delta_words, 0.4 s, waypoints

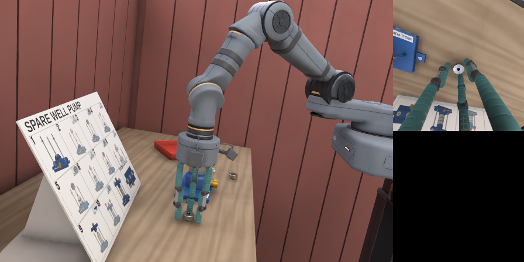R 33 390 770, 0 100 0, 83 0 -56, 42. Base. Camera 410, 3 23 97, 99 -13 0

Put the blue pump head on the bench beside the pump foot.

R up 157 away 1 cw 8
